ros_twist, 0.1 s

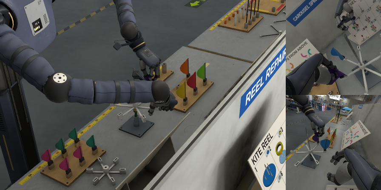R 574 -45 209, -40 15 -90, 34 94 0, 33, tips 15 23 124, 24 70 125, 6 70 125, -10 40 66, -21 39 59. L 479 180 186, 3 -4 -100, -94 34 -4, 0, tips 15 -40 124, 24 -51 126, 6 -51 124, -10 -43 56, -22 -42 51. Base. Camera 983 -1290 1139, -29 78 -55, 95 31 -5

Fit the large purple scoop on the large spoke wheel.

right_twist: {linear: {x: 0.000, y: 0.000, z: 0.000}, angular: {x: 0.00, y: 0.00, z: 0.00}}
right_gripper: {position: 0.033}
right_thumb: {thumb_x: 0.000, thumb_y: 0.000, thumb_z: 0.000}
right_index: {index_x: 0.000, index_y: 0.000, index_z: 0.000}
right_middle: {middle_x: 0.000, middle_y: 0.000, middle_z: 0.000}
right_ring: {ring_x: 0.000, ring_y: 0.000, ring_z: 0.000}
right_little: {little_x: 0.000, little_y: 0.000, little_z: 0.000}
left_twist: {linear: {x: 0.052, y: -0.035, z: 0.002}, angular: {x: -0.03, y: -0.01, z: -0.67}}
left_gripper: {position: 0.000}
left_thumb: {thumb_x: 0.000, thumb_y: 0.000, thumb_z: 0.000}
left_index: {index_x: 0.000, index_y: 0.000, index_z: 0.000}
left_middle: {middle_x: 0.000, middle_y: 0.000, middle_z: 0.000}
left_ring: {ring_x: 0.000, ring_y: 0.000, ring_z: 0.000}
left_little: {little_x: 0.000, little_y: 0.000, little_z: 0.000}
cmd_vel: {linear: {x: 0.000, y: 0.000}, angular: {z: 0.00}}
